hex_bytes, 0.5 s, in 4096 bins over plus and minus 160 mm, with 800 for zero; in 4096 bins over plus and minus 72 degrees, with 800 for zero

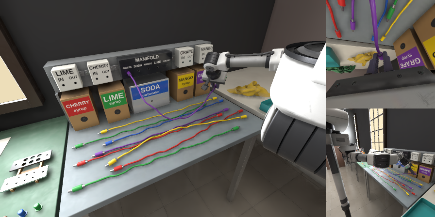R 276 359 778, 33 77 55, -86 1 51, 14. Base. Camera 499, -3 54 84, 100 5 0

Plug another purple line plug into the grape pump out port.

650B423FD5408004BBFF4800800800
